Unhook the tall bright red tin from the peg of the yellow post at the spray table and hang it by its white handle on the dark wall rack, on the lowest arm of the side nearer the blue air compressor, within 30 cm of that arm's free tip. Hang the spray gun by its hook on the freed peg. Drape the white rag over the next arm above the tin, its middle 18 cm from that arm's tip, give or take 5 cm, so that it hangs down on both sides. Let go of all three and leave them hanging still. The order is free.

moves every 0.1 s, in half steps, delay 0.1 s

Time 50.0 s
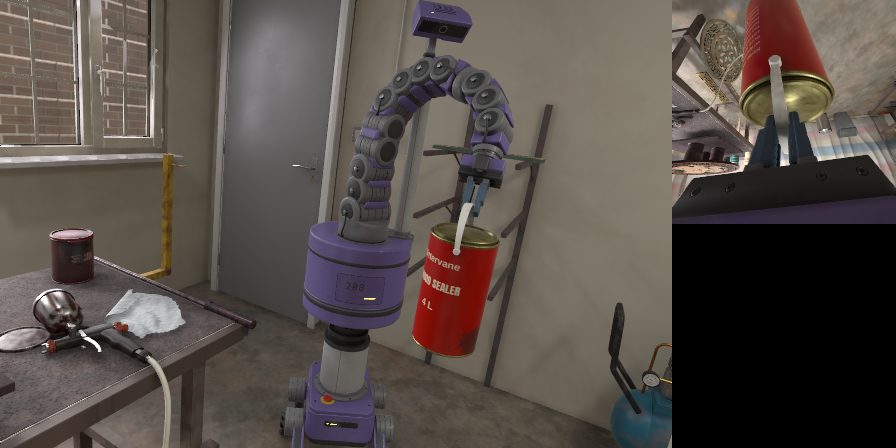C515 R581550490475584452589501455015e574471568

B499495526
B499494533
B500492539
B500491545
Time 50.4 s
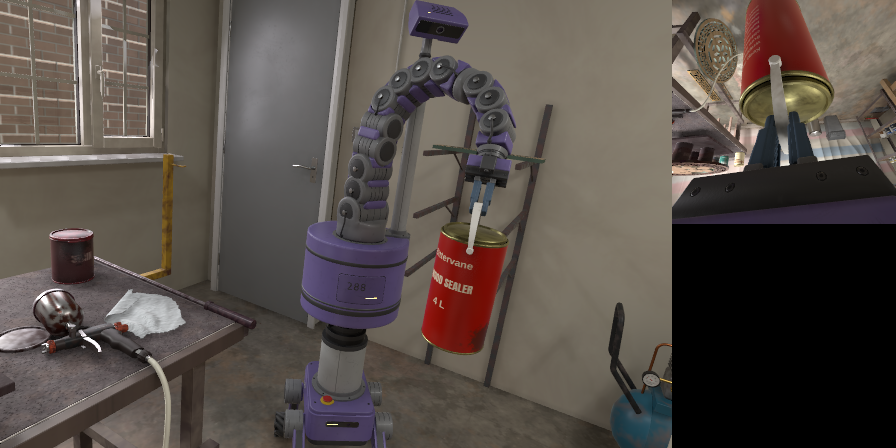C515 R588550495479584450593501463015e575471572

B500490550
B500489555
B500488560
B500487565
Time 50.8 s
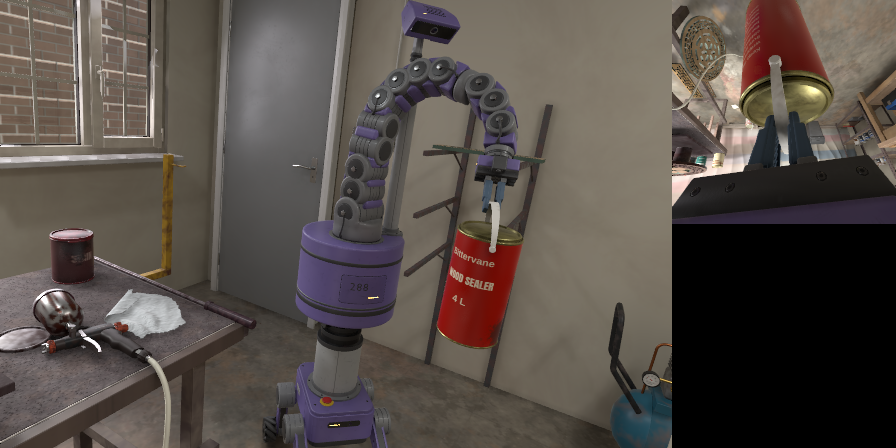C515 R599550504487584447597501477015e574471578

B500486569
B500485573
B500485576
B500484579
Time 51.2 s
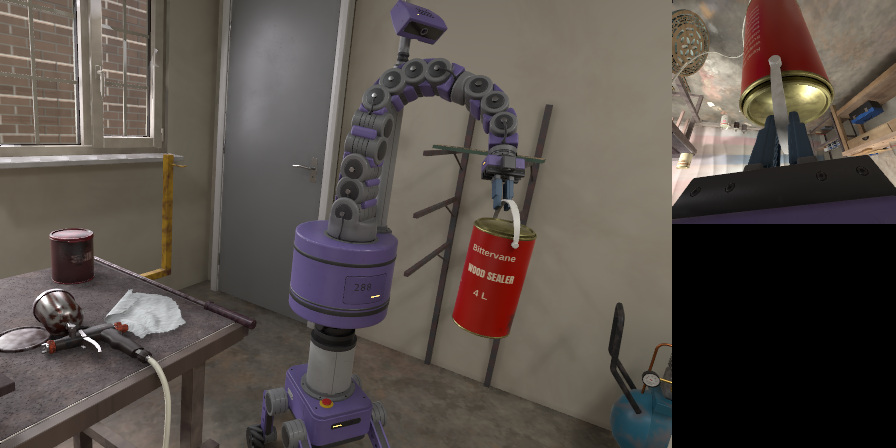C515 R612550520499584446600501498015e572471587

B500484581
B500483583
B500483585
B500483586
